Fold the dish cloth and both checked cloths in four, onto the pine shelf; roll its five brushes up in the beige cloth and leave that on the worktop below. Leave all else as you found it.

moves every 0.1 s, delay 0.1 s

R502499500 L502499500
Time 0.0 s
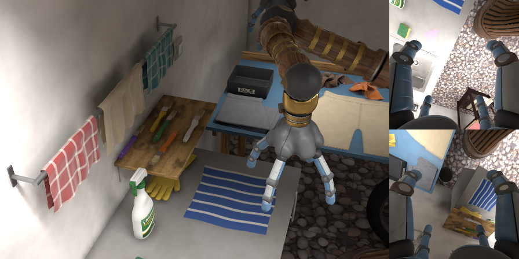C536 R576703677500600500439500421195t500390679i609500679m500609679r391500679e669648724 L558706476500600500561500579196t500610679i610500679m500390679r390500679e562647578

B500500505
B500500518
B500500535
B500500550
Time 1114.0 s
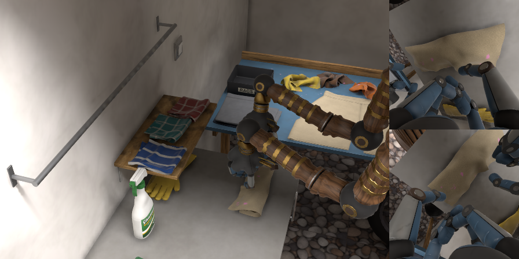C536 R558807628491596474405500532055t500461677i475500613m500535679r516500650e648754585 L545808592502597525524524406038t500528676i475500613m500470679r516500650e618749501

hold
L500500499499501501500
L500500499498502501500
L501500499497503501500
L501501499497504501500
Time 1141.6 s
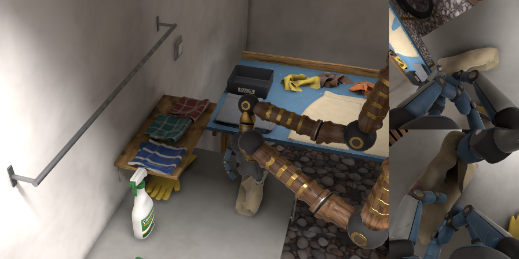C536 R544816603492590456405507532052t500463675i475500613m500535679r516500650e641753583 L555793581517586548515546413000t500506675i475500613m500487679r516500650e618754479

Rt500504496
R500500499
Rt500502498
R501500499t500500498
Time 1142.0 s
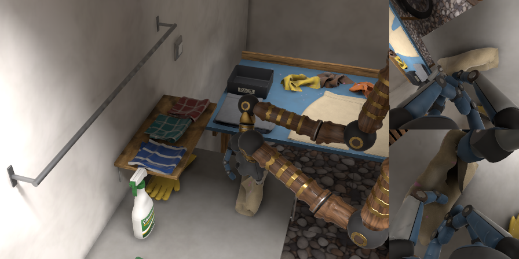C536 R544817603492590456405507532049t500467672i475500613m500535679r516500650e641753583 L555793581517586548515546412000t500506675i475500613m500487679r516500650e618754479

Rt500498499
hold
R501500499t500499498
Rt500501498
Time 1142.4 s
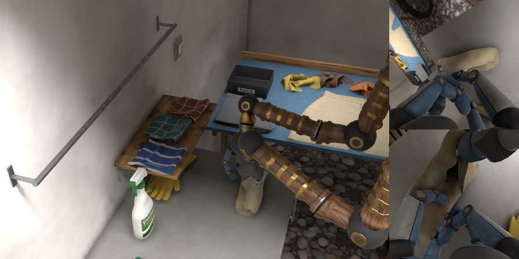C536 R544817603492590456405507532050t500465670i475500613m500535679r516500650e641753583 L555793581517586548515546413000t500506675i475500613m500487679r516500650e618754479

hold
R500500499t500502498
Rt500502498
Rt500502498
R501500499t500502497
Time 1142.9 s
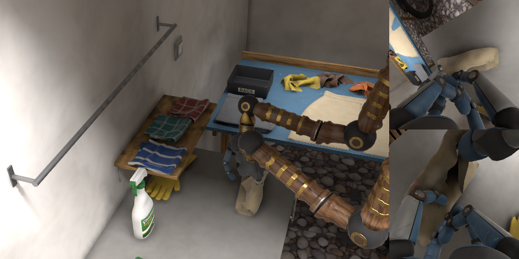C536 R544817603492590456405507532048t500468667i475500613m500535679r516500650e641753583 L555793581517586548515546412000t500506675i475500613m500487679r516500650e618754479

hold
Rt500502497
Rt500502498
R501500499
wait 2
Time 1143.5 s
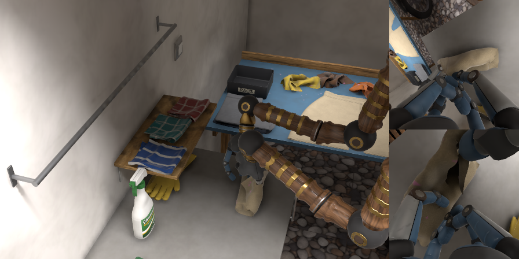C536 R544818603492590456405507532045t500471663i475500613m500535679r516500650e641753583 L555793581517586548515546413000t500506675i475500613m500487679r516500650e618754479

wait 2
R500500501t500500501
R500500503
R499499504t500499501
R499498504t500499501
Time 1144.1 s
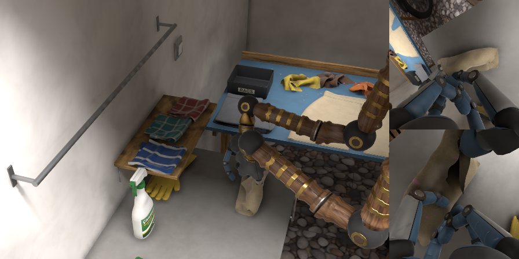C536 R544818603492590456405507532044t500471663i475500613m500535679r516500650e641753583 L555793581517586548515546413000t500506675i475500613m500487679r516500650e618754479

R499499505t500499501
R498499506t500499502
R498499506
R499499506501501500500t500499502
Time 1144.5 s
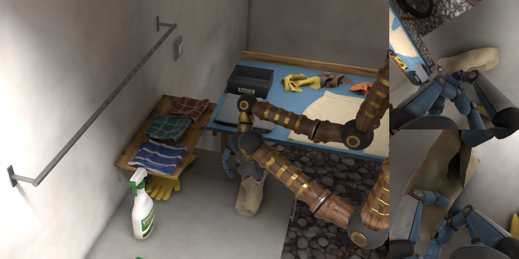C536 R543818606492589456405507532045t500470665i475500613m500535679r516500650e639752584 L555793581517586548515546413000t500506675i475500613m500487679r516500650e618754479

R499499506t500499502
R499499505t500499502
R499499503t500499502
R500499502t500499502
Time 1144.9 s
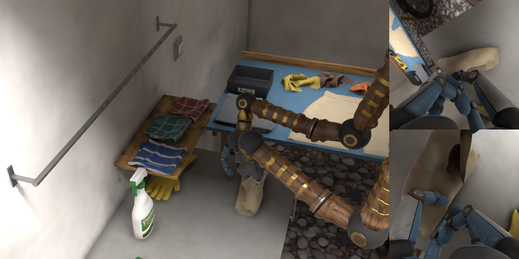C536 R542818609492590457406507533046t500469668i475500613m500535679r516500650e637752584 L555793581517586548515546413000t500506675i475500613m500487679r516500650e618754479

R500499501t500498502
Rt500498503
Rt500498503
Rt500498503
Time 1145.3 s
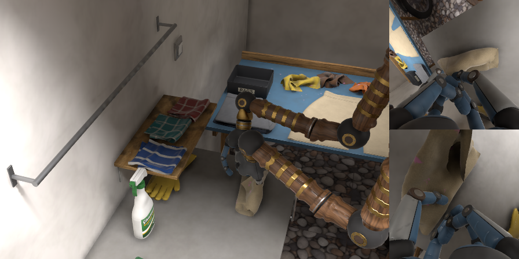C536 R542818610492590457406507533048t500467670i475500613m500535679r516500650e636752585 L555793581517586548515546412000t500506675i475500613m500487679r516500650e618754479

Rt500497503
Rt500497503
hold
hold
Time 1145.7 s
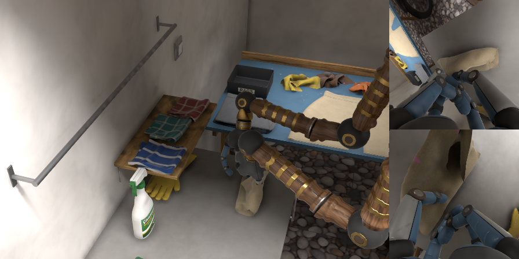C536 R542818610492590457406507533051t500465674i475500613m500535679r516500650e636752585 L555793581517586548515546412000t500506675i475500613m500487679r516500650e618754479

Rt500499501
hold
R501499500
R502496502502498500500
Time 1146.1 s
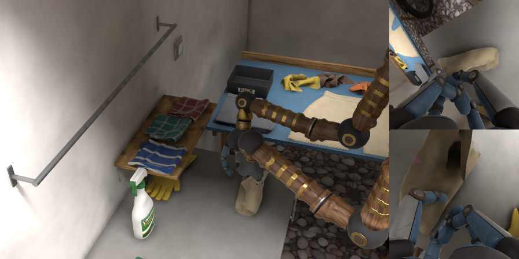C536 R542818610492590457406507533052t500463676i475500613m500535679r516500650e636752585 L555793581517586548515546412000t500506675i475500613m500487679r516500650e618754479

R504493505505497500500
R505491507507496499500
R505490508508494499500
R505489508510494499500
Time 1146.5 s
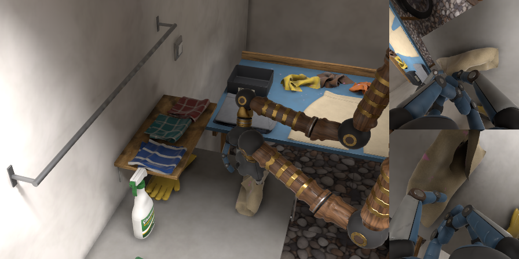C536 R543815613494593464404505528053t500463676i475500613m500535679r516500650e637752584 L555793581517586548515546413000t500506675i475500613m500487679r516500650e618754479

R506490508511494499500
R507490508511493499500
R507491507511492499500
R508492507512492499500
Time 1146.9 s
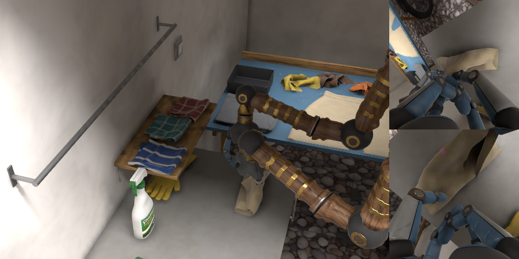C536 R546811618499598479402503518053t500463676i475500613m500535679r516500650e638752584 L555793581517586548515546412000t500506675i475500613m500487679r516500650e618754479

R508492506512492499500
R507493505511493498500
R507495504511493498500
R507496504510494499500
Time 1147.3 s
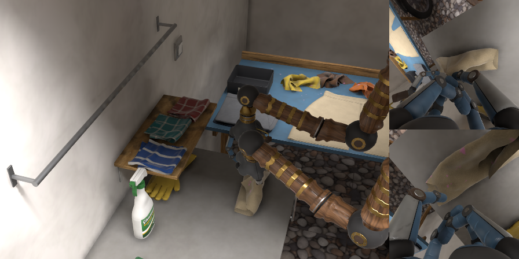C536 R549808622502600496400502507053t500463676i475500613m500535679r516500650e642753583 L555793581517586548515546413000t500506675i475500613m500487679r516500650e618754479

R507496502508495499500
R506497501507496499500
R505498501506496500500
hold
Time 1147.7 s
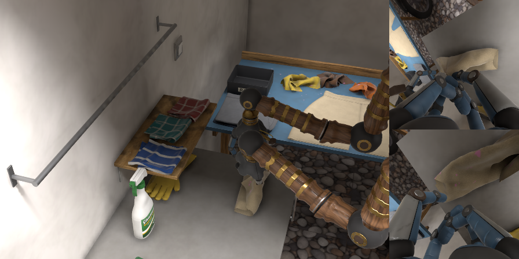C536 R552807623503600507400503501053t500463676i475500613m500535679r516500650e646754582 L555793581517586548515546413000t500506675i475500613m500487679r516500650e618754479

hold
R501500499
Rr500500502
Rr491500509
Rr490500510
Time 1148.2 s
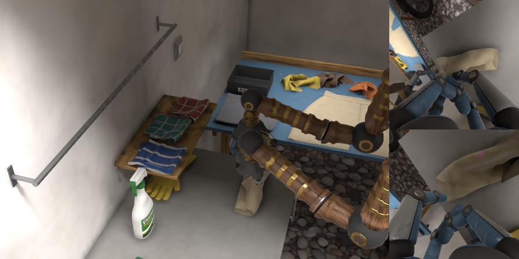C536 R552807624503599510400503499053t500463676i475500613m500535679r515500652e647754582 L555793581517586548515546413000t500506675i475500613m500487679r516500650e618754479

Rr491500508
Rr489500509
Rr489500509
Rr489500509
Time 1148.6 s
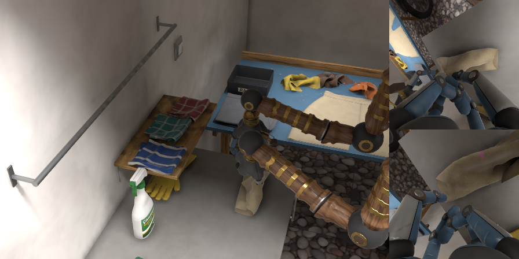C536 R552807624503599510400503499053t500463676i475500613m500535679r505500661e647754582 L555793581517586548515546413000t500506675i475500613m500487679r516500650e618754479

Rt500499500r488500508
Rt500497501r488500508
Rt500496502r487500507
Rt500496503r487500507
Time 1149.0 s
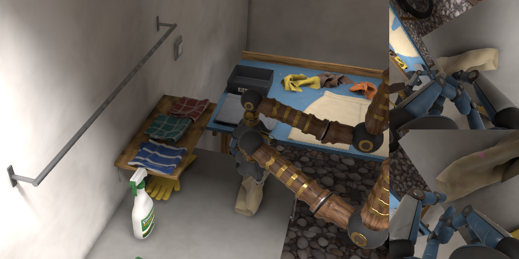C536 R552807624503599510400503499053t500462676i475500613m500535679r491500672e647754582 L555793581517586548515546413000t500506675i475500613m500487679r516500650e618754479

Rr487500506
Rr486500506
Rr486500505
Rr487500504
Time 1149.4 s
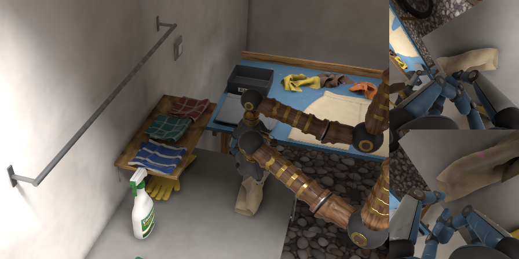C536 R552807624503599510400503499058t500458679i475500613m500535679r473500681e647754582 L555793581517586548515546413000t500506675i475500613m500487679r516500650e618754479

Rr488500503
Rr489501502
Rr489501502
Rr490500501
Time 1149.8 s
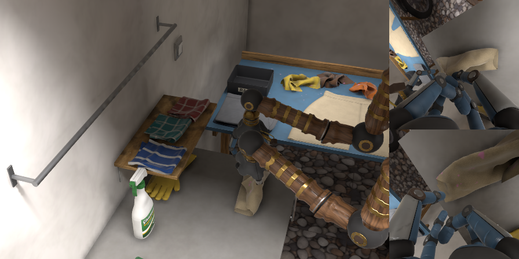C536 R552807624503599510400503499058t500458679i475500613m500535679r461500684e647754582 L555793581517586548515546413000t500506675i475500613m500487679r516500650e618754479

Rr490500501
Rr490500500
Rr490500500
Rr490500500
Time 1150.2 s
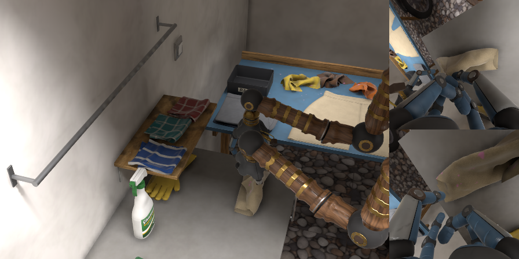C536 R552807624503599510400503499058t500458679i475500613m500535679r448500685e647754582 L555793581517586548515546413000t500506675i475500613m500487679r516500650e618754479

Rr489500500
Rr489500500
Rr489500500
Rr489500499
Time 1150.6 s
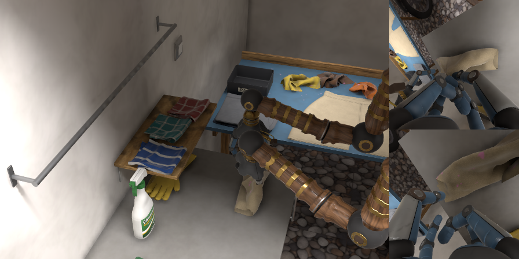C536 R552807624503599510400503499058t500458679i475500613m500535679r435500685e647754582 L555793581517586548515546413000t500506675i475500613m500487679r516500650e618754479

Rr490500499
Rr490500498
Rr490500498
Rr490500498
